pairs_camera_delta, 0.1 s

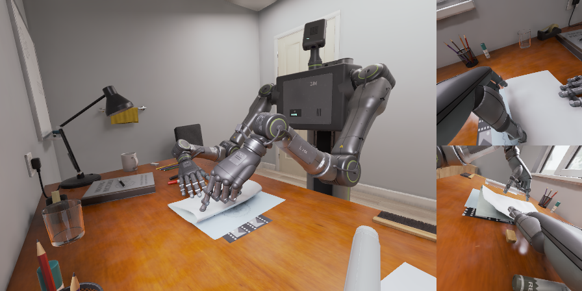R -66 203 834, 36 93 -4, 15 -10 -98, 34, tips 66 124 89, 31 167 120, 5 183 121, -21 172 116, -47 146 101. L 10 153 577, -15 89 43, 77 -17 62, 82, tips 18 13 147, 18 -122 149, 7 -52 88, -12 -48 79, -25 -47 71. Camera 1057, -7 -98 -18

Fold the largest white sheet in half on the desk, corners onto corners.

R: position x=+0 y=+1 z=+0 rotation rx=+0.5 ry=+0.0 rz=-0.2 grip=+1 thumb thumb_x=+0 thumb_y=+0 thumb_z=+0 index index_x=+0 index_y=+3 index_z=-4 middle middle_x=+0 middle_y=+0 middle_z=+0 ring ring_x=-1 ring_y=-3 ring_z=+3 little little_x=+0 little_y=+0 little_z=+0 | L: position x=-6 y=+25 z=-12 rotation rx=+0.0 ry=+0.2 rz=+0.2 grip=+1 thumb thumb_x=+0 thumb_y=+0 thumb_z=+0 index index_x=-1 index_y=-3 index_z=-1 middle middle_x=+0 middle_y=+0 middle_z=+0 ring ring_x=+0 ring_y=+0 ring_z=+0 little little_x=+0 little_y=+0 little_z=+0
